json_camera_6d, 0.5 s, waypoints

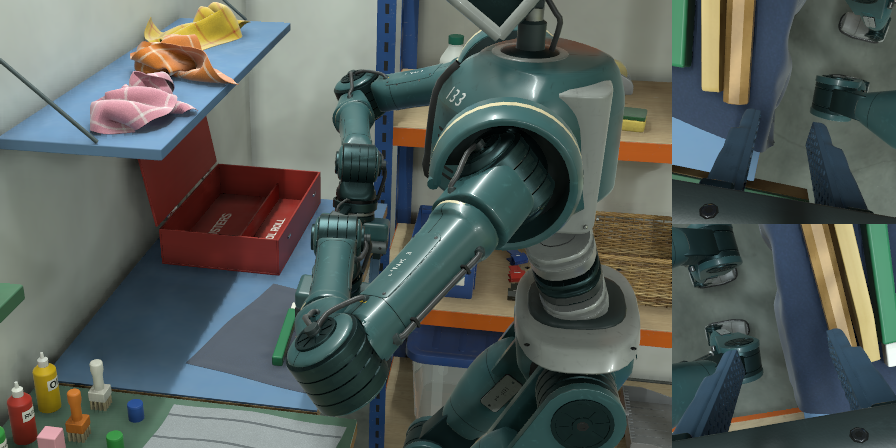R 20 108 1494, -7 97 24, -99 -10 11, 62. L 0 185 1361, -1 80 60, 98 12 -15, 36. Base. Camera 799, 0 -91 -42
{"right": {"position": [0.020, 0.108, 1.494], "rotation": [-0.127, 0.232, -0.964, -0.990, -0.096, 0.107], "gripper": 0.062}, "left": {"position": [0.000, 0.185, 1.361], "rotation": [0.190, -0.587, 0.787, 0.982, 0.123, -0.146], "gripper": 0.036}, "base": [0.000, 0.000, 0.000]}

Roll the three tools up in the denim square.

{"right": {"position": [-0.041, 0.129, 1.470], "rotation": [-0.093, 0.381, -0.920, -0.996, -0.040, 0.084], "gripper": 0.084}, "left": {"position": [-0.064, 0.192, 1.292], "rotation": [0.239, -0.456, 0.857, 0.971, 0.104, -0.215], "gripper": 0.024}, "base": [0.000, 0.000, 0.000]}
